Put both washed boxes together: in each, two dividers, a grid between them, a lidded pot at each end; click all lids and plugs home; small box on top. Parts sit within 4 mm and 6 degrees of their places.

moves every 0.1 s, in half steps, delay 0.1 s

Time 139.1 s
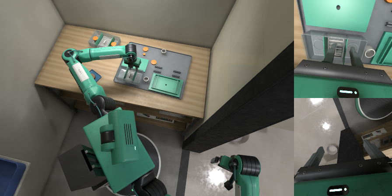C567 R594733260500600500411500545110e579694169 L480784435500600500593500462052e391727424

L586502560502520499500
L584512561502520499500e590458538
L580524558502520499500e592460533
L578532559502520499500
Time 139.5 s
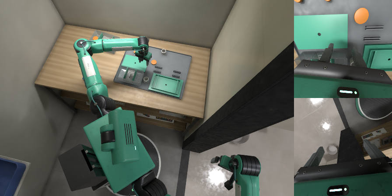C567 R594733260500600500411500545110e579694169 L496785446499600499587500450052e406720431

L569538553502518499500
L553536539502514499500
L535528525501508497500
L514516511
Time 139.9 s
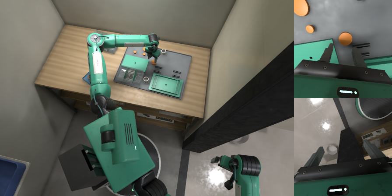C567 R594733260500600500411500545110e579694169 L513793457499600500579500439052e426716436

L502506504
hold
hold
L499520498
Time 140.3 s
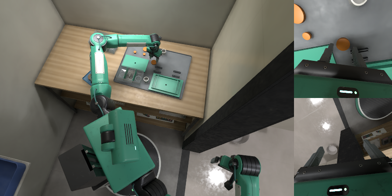C567 R594733260500600500411500545110e579694169 L514794458500600500579500438052e426716436

L498538496
L499540498
L499532498
L499520498e507500501
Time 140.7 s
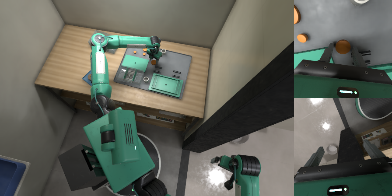C567 R594733260500600500411500545110e579694169 L514801458500600500579500438052e428718436

Le504494500
hold
hold
hold
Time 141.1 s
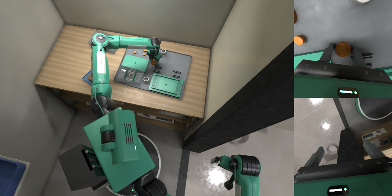C567 R594733260500600500411500545110e579694169 L514803458500600500579500438052e429718436

L497502499500500500460
L497502499500500500460
L499500498500500500460
L499500498500500500490
L499494498500500500490
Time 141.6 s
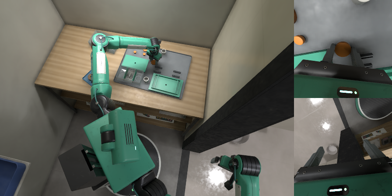C567 R594733260500600500411500545110e579694169 L514803458500600500579500438043e428718436

L497486499500500500490
L499478498
L499472498
L500476500
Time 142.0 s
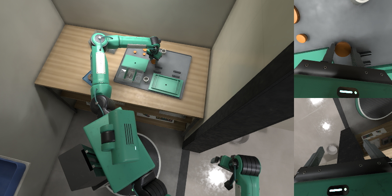C567 R594733260500600500411500545110e579694169 L514799458500600500579500438043e427717436

hold
hold
hold
L510484515505510497500
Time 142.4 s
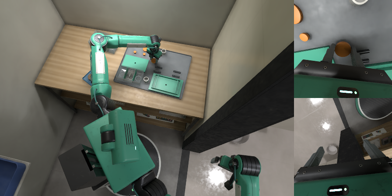C567 R594733260500600500411500545110e579694169 L514797458500600500579500438043e427717436

L523470533510520493500
L533462544513526489500
L535464548513528487500
L537464548513530485500
